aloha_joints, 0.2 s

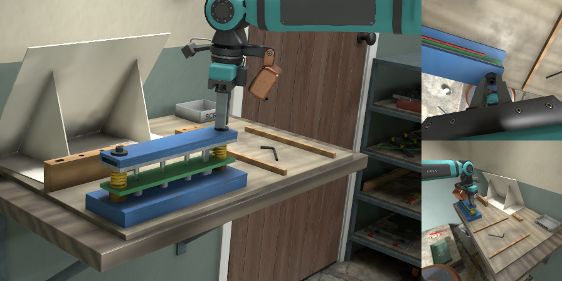R joints -44 -9 105 0 84 170, 427 350 147, 0 0 -100, 81 -59 0, 19. Base. Camera -734 896 493, 87 -39 -29, -39 -92 7
[-0.765, -0.154, 1.829, -0.003, 1.461, 2.962, 0.17, 0.000, 0.000, 0.000]

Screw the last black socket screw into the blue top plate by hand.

[-0.764, -0.153, 1.829, -0.002, 1.463, 2.673, 0.17, 0.000, 0.000, 0.000]
